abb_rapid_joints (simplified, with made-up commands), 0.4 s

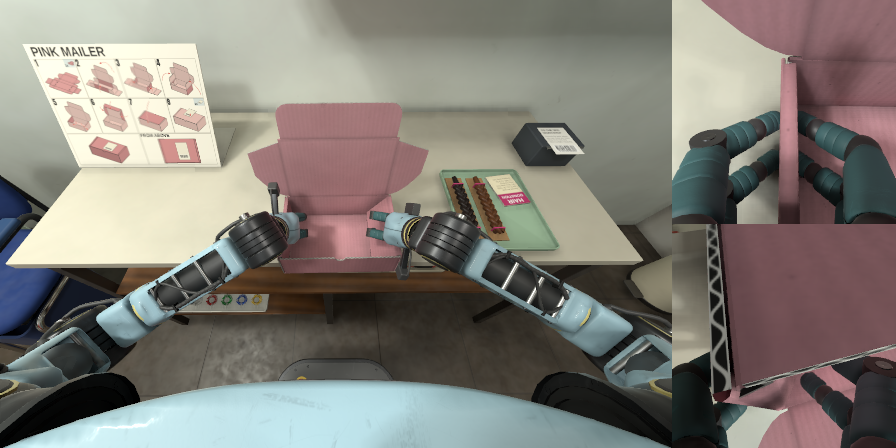R joints 20 46 -46 138 18 -80 -21, 435 -116 807, 64 19 -75, -1 97 25, 36, tips 18 -27 130, 19 26 130, -19 22 130, -19 -22 129. L joints 22 35 -51 130 6 -92 151, 451 114 788, 65 0 -76, 2 -100 2, 3, tips 19 11 129, 19 -8 128, -19 -8 128, -19 11 126. Torso joints 592. Base. Head 0 56. Camera 120 -1 1281, 56 0 -83, 0 -100 0
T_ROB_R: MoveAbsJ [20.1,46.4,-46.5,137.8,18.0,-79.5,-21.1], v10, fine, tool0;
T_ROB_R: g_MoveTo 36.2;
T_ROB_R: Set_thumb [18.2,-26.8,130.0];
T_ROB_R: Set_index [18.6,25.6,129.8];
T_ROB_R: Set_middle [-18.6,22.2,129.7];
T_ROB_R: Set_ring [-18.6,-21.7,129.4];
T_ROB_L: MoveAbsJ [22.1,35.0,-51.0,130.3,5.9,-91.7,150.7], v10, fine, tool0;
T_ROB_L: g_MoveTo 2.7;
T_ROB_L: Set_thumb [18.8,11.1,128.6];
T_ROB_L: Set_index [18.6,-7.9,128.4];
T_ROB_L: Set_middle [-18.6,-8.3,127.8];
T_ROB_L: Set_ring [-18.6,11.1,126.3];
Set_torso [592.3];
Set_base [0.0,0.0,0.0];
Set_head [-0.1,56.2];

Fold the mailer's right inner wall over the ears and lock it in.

T_ROB_R: MoveAbsJ [29.6,35.9,-58.5,132.2,7.8,-99.6,-28.2], v150, fine, tool0;
T_ROB_R: g_MoveTo 7.5;
T_ROB_R: Set_thumb [18.1,-14.4,128.2];
T_ROB_R: Set_index [18.6,11.2,126.9];
T_ROB_R: Set_middle [-18.6,9.5,126.6];
T_ROB_R: Set_ring [-18.6,-7.9,126.0];
T_ROB_L: MoveAbsJ [21.2,35.5,-51.4,129.7,4.8,-89.6,151.5], v20, fine, tool0;
T_ROB_L: g_MoveTo 0.0;
T_ROB_L: Set_thumb [18.6,-9.5,117.9];
T_ROB_L: Set_index [18.6,20.8,108.8];
T_ROB_L: Set_middle [-18.6,19.0,109.3];
T_ROB_L: Set_ring [-18.6,-6.7,116.4];
Set_torso [591.4];
Set_base [0.0,-0.1,0.0];
